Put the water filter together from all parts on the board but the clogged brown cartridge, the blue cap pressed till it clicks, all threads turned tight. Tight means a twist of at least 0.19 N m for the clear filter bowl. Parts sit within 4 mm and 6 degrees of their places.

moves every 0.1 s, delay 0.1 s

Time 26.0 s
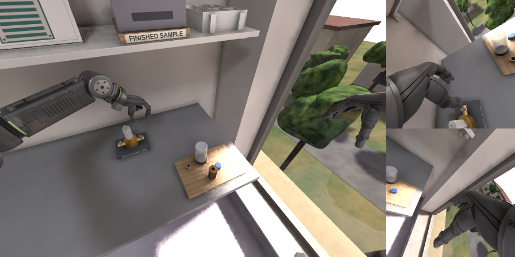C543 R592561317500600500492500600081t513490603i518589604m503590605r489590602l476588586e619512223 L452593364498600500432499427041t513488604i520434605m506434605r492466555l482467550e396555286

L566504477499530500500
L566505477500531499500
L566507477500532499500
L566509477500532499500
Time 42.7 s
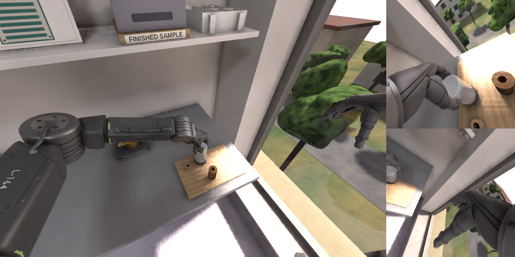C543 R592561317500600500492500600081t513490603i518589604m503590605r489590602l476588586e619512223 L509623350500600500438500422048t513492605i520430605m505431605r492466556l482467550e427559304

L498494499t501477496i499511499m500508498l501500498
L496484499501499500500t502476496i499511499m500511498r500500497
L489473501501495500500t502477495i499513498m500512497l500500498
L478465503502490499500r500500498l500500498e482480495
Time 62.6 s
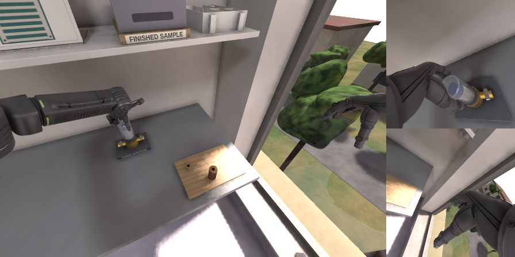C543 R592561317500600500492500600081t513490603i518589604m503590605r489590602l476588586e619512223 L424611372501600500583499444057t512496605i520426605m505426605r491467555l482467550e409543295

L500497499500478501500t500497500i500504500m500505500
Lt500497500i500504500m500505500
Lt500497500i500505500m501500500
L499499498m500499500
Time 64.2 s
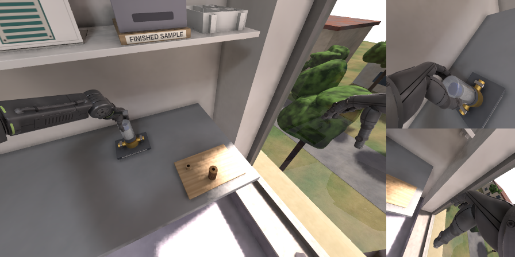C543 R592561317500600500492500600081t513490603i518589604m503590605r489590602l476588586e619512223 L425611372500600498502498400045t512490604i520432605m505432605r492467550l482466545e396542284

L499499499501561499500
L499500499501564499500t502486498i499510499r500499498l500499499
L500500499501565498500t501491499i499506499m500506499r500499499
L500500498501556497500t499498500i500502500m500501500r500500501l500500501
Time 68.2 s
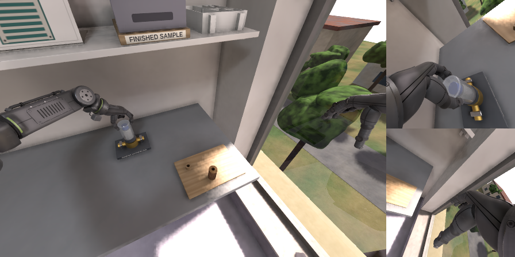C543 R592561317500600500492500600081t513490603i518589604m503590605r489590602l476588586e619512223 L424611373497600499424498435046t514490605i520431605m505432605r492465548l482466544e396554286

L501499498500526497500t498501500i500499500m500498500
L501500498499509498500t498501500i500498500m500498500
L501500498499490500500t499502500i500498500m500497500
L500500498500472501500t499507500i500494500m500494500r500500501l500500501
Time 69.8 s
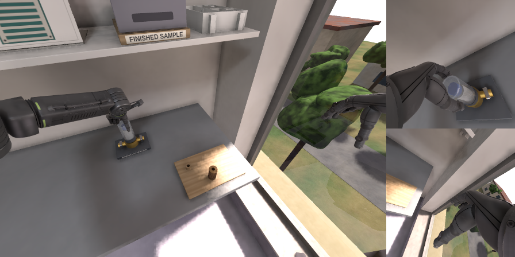C543 R592561317500600500492500600081t513490603i518589604m503590605r489590602l476588586e619512223 L424611372501600499579499438057t512496605i519426605m505426605r492466555l482467550e405544292

L500497498500465502500t500496500i500505500m500505500
L500497498500481501500i500505500m500505500
Lt500496500i500505500m500505500
Lt500496500i501500500m500499500
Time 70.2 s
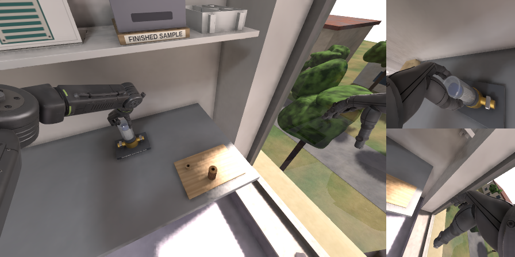C543 R592561317500600500492500600081t513490603i518589604m503590605r489590602l476588586e618512223 L424611372500600500596500473049t513492605i520431605m505431605r492466555l482467550e417541299

Lt500497500i500501500m500501500
Lt501491499i500504499m500504499r500500498l500500499
L500499499500503500500t501486498i499508499m500508498l500500498
L500499499500514500500r500500497e492494495
L499499499500529500500t501485498i499510499m500509498l501500498
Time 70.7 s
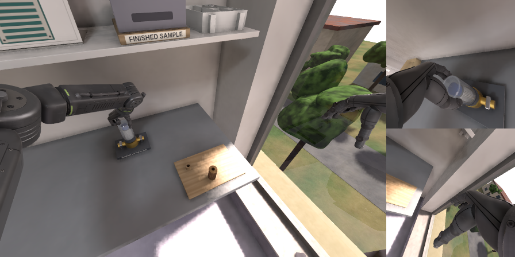C543 R592561317500600500492500600081t513490603i518589604m503590605r489590602l476588586e619512223 L424611372500600500596500473046t513490604i520431605m505431605r492466554l482467549e418541300

L499500499500547499500m500509499r500500498l501500498
L500500498500560499500r500500498e451506471
L500500498500567499500r500500498l500500498
L500500499500570500500
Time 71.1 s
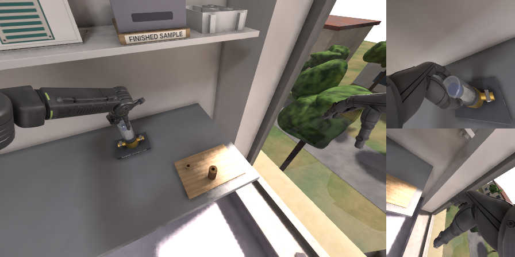C543 R592561317500600500492500600081t513490603i518589604m503590605r489590602l476588586e619512223 L424611372500600499575499434045t513490604i520432605m505432605r492466552l483467546e408539294

L500500498501568500500r500500498l500500498
L500500498501566499500
L500500498501562499500
L500499499501560499500r499499498l500499499
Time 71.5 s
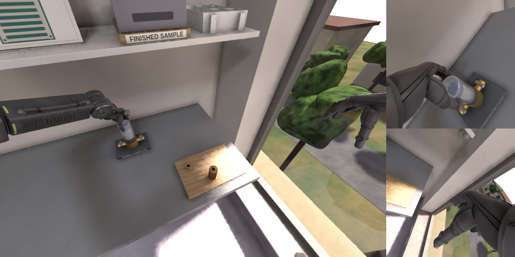C543 R592561317500600500492500600081t513490603i518589604m503590605r489590602l476588586e619512223 L424611372500600498507498400045t513489604i520431605m505431605r492466549l482467544e396543284

L499499499501561499500
L499500499500565499500
L500500499501563498500t500492499i499505500m500505499
L501500498501554497500t499499500i500501500m500501500r500500501l500501500
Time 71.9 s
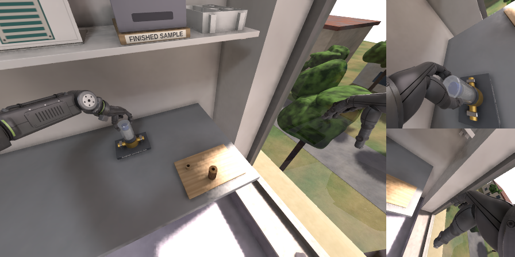C543 R592561317500600500492500600081t513490603i518589604m503590605r489590602l476588586e619512223 L424611372498600499441497419045t514490604i520431605m505432605r491466548l482466543e395552284

L501499498500538497500t498501500i500499500m500499500
L501500497500522498500t498501500i500499500m500498500
L501500498500503499500t498502500i500498500m500498500
L500500498500485500500t499502500i500497500m500497500
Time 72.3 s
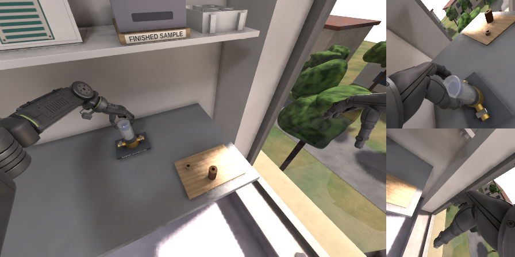C543 R592561317500600500492500600081t513490603i518589604m503590605r489590602l476588586e619512223 L424611372500600500409500458049t514492604i520430605m505430605r491466549l482467544e403558292

L499499498499466500500t499507500i500494500m500494500r500500502l500500502
L499499498499449500500t500505500i500496500r500501504l501500503
Re500499502 L500499498500440500500r500500503l501501503e475472477
L502498498502438499500r500500502l500500504
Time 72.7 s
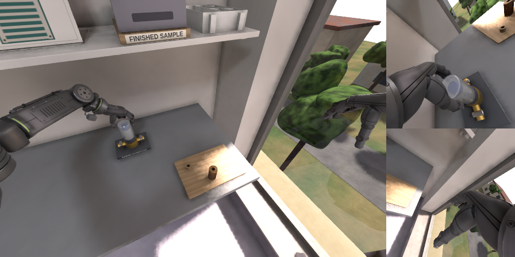C543 R592561317500600500492500600081t513490603i518589604m503590605r489590602l476588586e619512223 L424611372498600499426498433059t512497605i520425605m505425605r492466550l482467545e397557286

L503498498502439498500r500500502l500500503e495472494
L502499498502438498500
L501499500502434499500r500500502
L500498501502431500500r500500502l500500501
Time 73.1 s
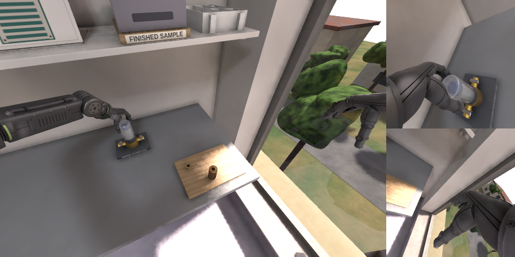C543 R592561317500600500492500600081t513490603i518589604m503590605r489590602l476588586e619512223 L424611372500600498487498401061t513498604i520424605m505424605r492466553l482467549e393547283

L499497501502429501500t500497500i500502500m500503500e532494528
L499497501502428501500t500495500i500503500m500502500e542495534
L500498500501430502500t500498500m500502500e552489535
L500498499500442502500t500495500i500506500m500505500e553488533
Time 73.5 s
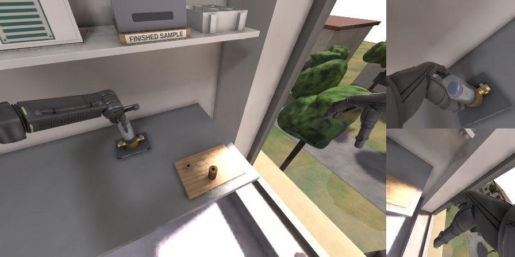C543 R592561317500600500492500600081t513490603i518589604m503590605r489590602l476588586e619512223 L424611372501600499561498421057t513495604i520426605m505426605r492466555l482467550e402545290

L500497499500456502500t500495500i500506500e546487524
L500497498500473501500i500505500m500505500
Lt499500500i500501500m500505500
Lt501500500m500501500
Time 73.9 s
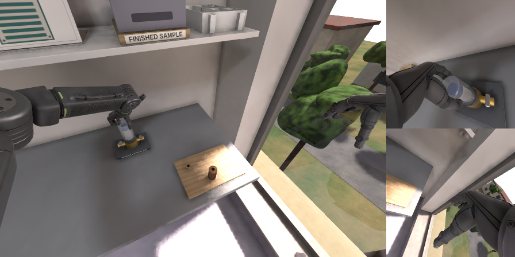C543 R592561317500600500492500600081t513490603i518589604m503590605r489590602l476588586e618512223 L424611372500600500594500466048t512492604i520431605m505430605r492466555l482467550e416541299

L499498498500500500500t501494500i499504500m500503500
L500499499500512500500t501487499i499507500m500504499r500500498l501500498
L500499499500527500500t501483498i499508499m500507498
L500500499500545500500i499508499r500500497
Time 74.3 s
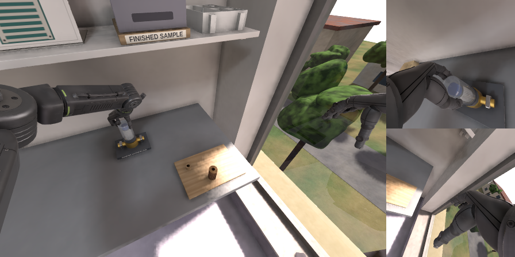C543 R592561317500600500492500600081t513490603i518589604m503590605r489590602l476588586e619512223 L424611372500600500594500466047t513491605i520431605m505431605r492466555l482467550e416540299

L500499499500558500500t500484498i499510499m500508499l501500498
L500499498500566500500r500500498e452507467
L500499498500569499500r500500498l501500498
L499500498500567499500r500500498l500500498
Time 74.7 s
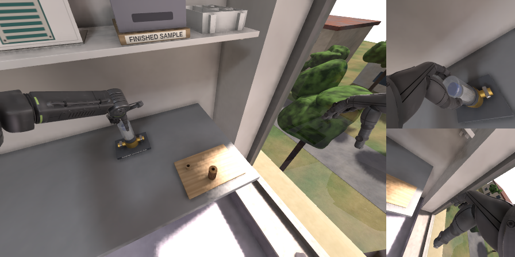C543 R592561317500600500492500600081t513490603i518589604m503590605r489590602l476588586e619512223 L424611373500600499560499420045t513490605i520432605m505432605r492466552l483467547e404540291

L499500498501564499500
L499500498501562499500r500500498l500500498
L499499499501560499500
L499499500501560499500
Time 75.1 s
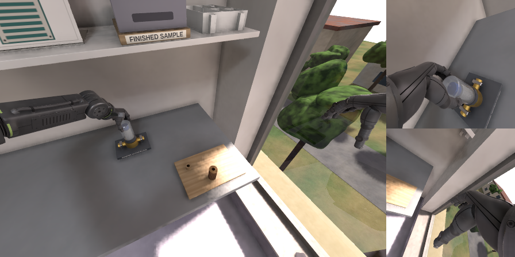C543 R592561317500600500492500600081t513490603i518589604m503590605r489590602l476588586e619512223 L424611372499600498489498401045t512489605i520431605m505431605r492467550l482467545e395544283

L499499500501563499500
L500499499501563498500t500491499i500506500m500505499l500499500
L501500498501554497500t499498500i500501500m500501500l500499500
L501499498501539497500t498501500i500499500m500499500l500500501
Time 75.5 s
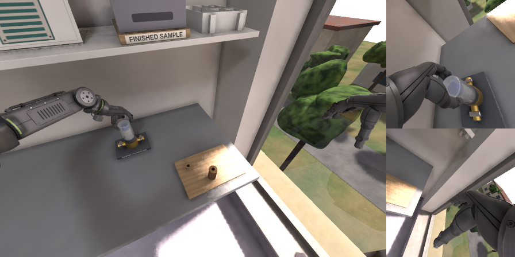C543 R592561317500600500492500600081t513490603i518589604m503590605r489590602l476588586e619512223 L424611373497600499428497431045t514490605i520431605m505432605r492467549l482467544e397555286

L501499498500523498500t498501500i499499500m500498500l500501500
L500499498500505499500t498502500i499498500m500497500
L500500498499486499500t498502500i500498500m500497500
L500500498499468500500t499507500i500494500m500494500r500500502l500500501
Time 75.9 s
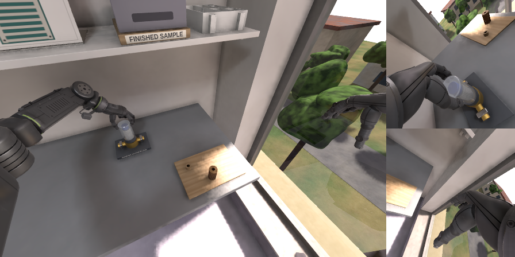C543 R592561317500600500492500600081t513490603i518589604m503590605r489590602l476588586e619512223 L424611372500600500409500458050t514492605i520429605m505429606r492467549l482467544e404559292

L499500498500451501500t500506500i500495500r500501502l501501502e469481474
L500499498501441500500t500504500i500497500r500499504l500499503
L501498498502438499500m501499500r500499503l500500503
L503499497502439498500r500500502l500500502
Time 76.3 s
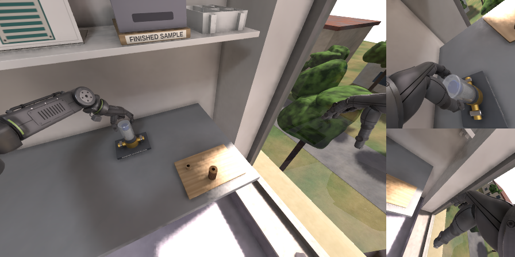C543 R592561317500600500492500600081t513490603i518589604m503590605r489590602l476588586e619512223 L423612373497600499438497422061t513498605i520424605m505424606r492467551l482468546e395554285

L503499498502438498500r500500502e503479501
L502499500502435499500l501500501
L500497501502431500500r500500502
L499497502502429500500i500502500m500502500l500499502
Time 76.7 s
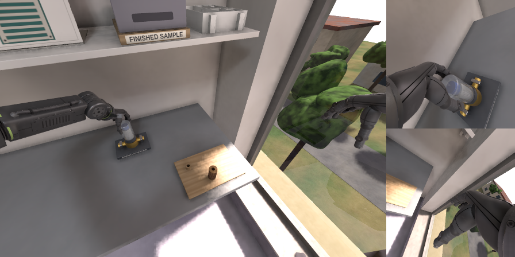C543 R592561317500600500492500600081t513490603i518589604m503590605r489590602l476588586e619512223 L424612372500600498504498400061t512498605i520424605m506424606r492466554l482468548e394546284

L499497501502428501500i500501500m500501500e540497532
L500498500501430501500t500495500i500503500m500503499r500500499l500499500e551491536
L500498499501440502500t500497500i500503500m500504500r499500500l500500501e552488532
L500497498500454502500t500497500i500504500m500505500e547486525
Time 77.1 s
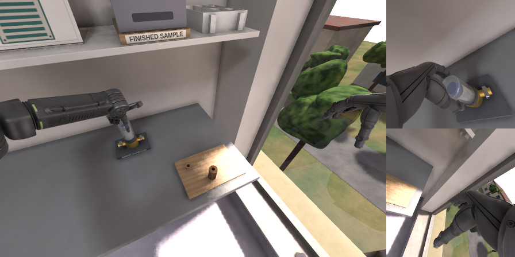C543 R592561317500600500492500600081t513490603i518589604m503590605r489590602l476588586e619512223 L424612372501600499574499433059t512497605i520426605m506425605r492467555l482467550e406544293

L500497498500471501500t500497500i500504500m500505500r500500501
Li500505500m500505500
Lt500497500i500505500m500505500
Lt500497500i500499500m499500500l500500499
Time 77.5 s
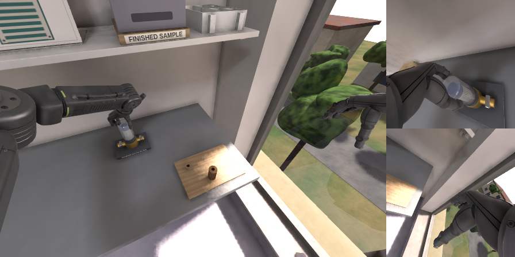C543 R592561317500600500492500600081t513490603i518589604m503590605r489590602l476588586e618512223 L424611372500600500595500469050t513493605i520430605m506430605r492467556l482467551e416541299

Lt500497500i500499500
Lt500498500i500502500m500502500
L500500499500506500500t500493500i499506500m500506499r500499498l501500499
L499500499500518500500t501487498i499509499m500509498r500500497l501500498
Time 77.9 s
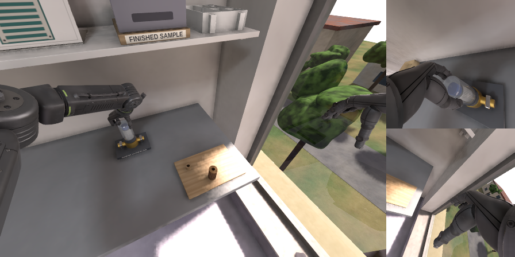C543 R592561317500600500492500600081t513490603i518589604m503590605r489590602l476588586e619512223 L424611372500600500595500470049t513491605i520430606m505430606r492467556l482467550e417541299

L499500499500534500500t501486498i499509499m500509498
L500500498500550500500t500485498i499509499m500509498r500500498l501500498
L500500498500561500500r500500498l500500498
L500500498500567499500r500500498
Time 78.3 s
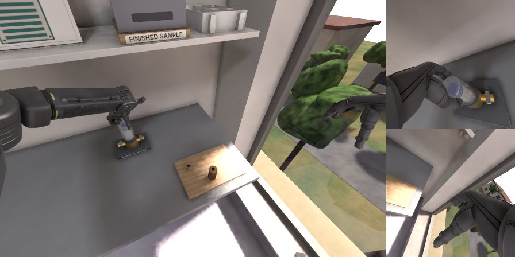C543 R592561317500600500492500600081t513490603i518589604m503590605r489590602l476588586e619512223 L424611372500600500581500441046t513490605i520432605m505432605r492466553l483467548e410539295

L500499498500564499500r500500498l500500498
L500499498501555499500
L500499499501547500500t497486498i500509499r500500498l500499498
L500499499501542500500
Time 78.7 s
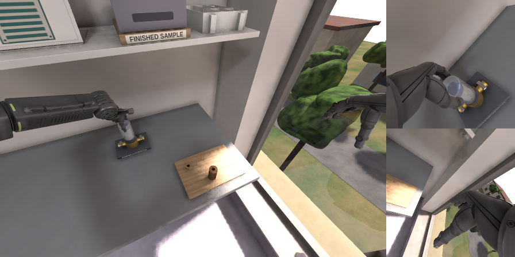C543 R592561317500600500492500600081t513490603i518589604m503590605r489590602l476588586e619512223 L424612372500600499523499403045t516490605i519432605m504432605r492467551l482467546e398541286

L500499499501536499500t493486498m501508499r500499498l500499498
L501499499500493500500
Lt490486498l500499499
Lt488486498r499499499
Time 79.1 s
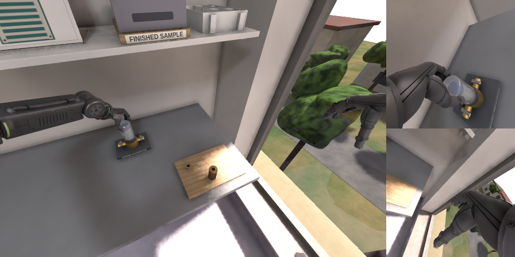C543 R592561317500600500492500600081t513490603i518589604m503590605r489590602l476588586e619512223 L424612372500600499489499401045t519490605i519432605m504433605r492466548l482466544e395544283

hold
hold
L498499498t497490499i500505500m501506499
L498498498500501500500t499497500i500501500m500502500
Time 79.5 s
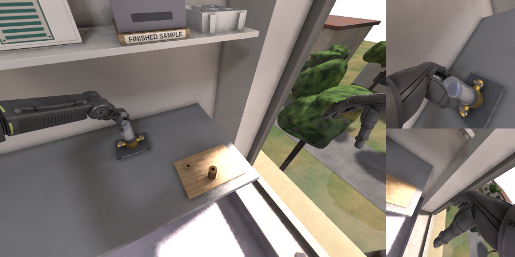C543 R592561317500600500492500600081t513490603i518589604m503590605r489590602l476588586e618512223 L424611372499600499505499400045t512490605i520433605m505432605r491465548l482465543e396542284

Lt500501500i500499500m500499500
L499497498t500501500i500499500m500499500
L499488498t499502500i500498500m500498500
L500478498500499500500t499502500i500498500m500498500
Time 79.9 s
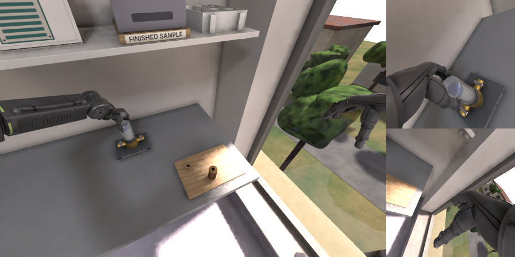C543 R592561317500600500492500600081t513490603i518589604m503590605r489590602l476588586e619512223 L424611372499600499504499400049t513492605i520431605m505430606r491465548l482465543e396542284

L500470495501493500500t500506500i499494500m500494500r500500501l500500501
L502467490501487500500t500506500i500493500m500493500r500500503l501502502
L503469483500478500500i500495500r500501503l500502505
L504471478500472500500r500501505l500501503
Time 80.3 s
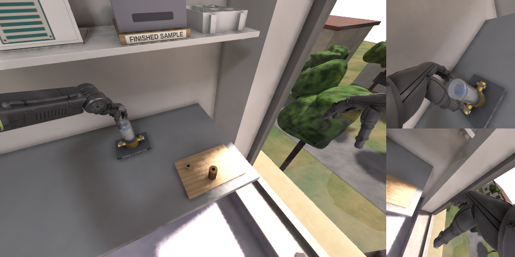C543 R592561317500600500492500600081t513490603i518589604m503590605r489590602l476588586e619512223 L424603371499600500510500401059t513496605i520425606m505425606r491465549l482466544e395538282

L504474474500467500500l500500502e503480496
L504476471501465500500r500500504l501500501e505479497
L504480470501467500500r500500502l500500501
L505484471501471500500r500500502l500500501
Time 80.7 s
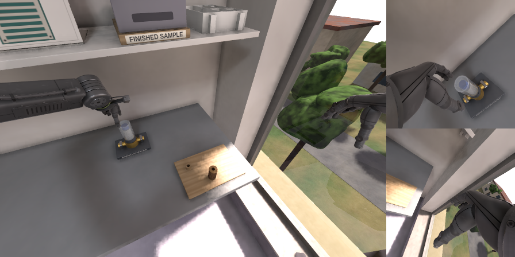C543 R592561317500600500492500600081t513490603i518589604m503590605r489590602l476588586e619512223 L426594364500600500544500410063t513499605i520423606m505422606r491466554l482467547e395532280

L503489476500480500500l500500501
L502494482499488500500l501500501
L501497488499494500500l501500501
L501499492
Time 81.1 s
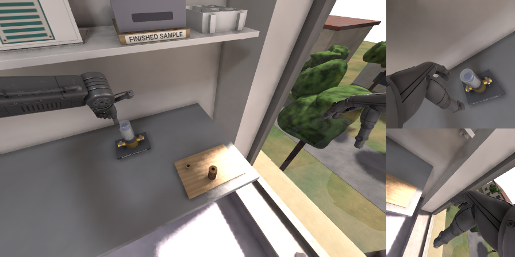C543 R592561317500600500492500600081t513490603i518589604m503590605r489590602l476588586e619512223 L427590356500600501566500424063t513499605i520423606m505422606r491466555l482467549e395528280

Ll500500501
hold
hold
hold
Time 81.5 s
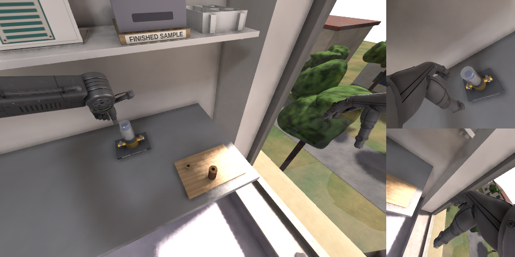C543 R592561317500600500492500600081t513490603i518589604m503590605r489590602l476588586e619512223 L428590354500600500567500426063t513499605i520423606m505422606r491466556l482467550e395528279

hold
hold
hold
hold
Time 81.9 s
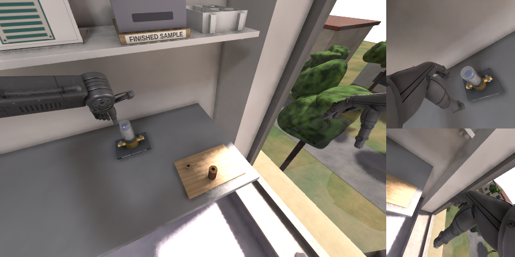C543 R592561317500600500492500600081t513490603i518589604m503590605r489590602l476588586e619512223 L428590354500600500567500426063t513499605i520423606m505422606r491466556l482467550e395528279

hold
hold
hold
hold
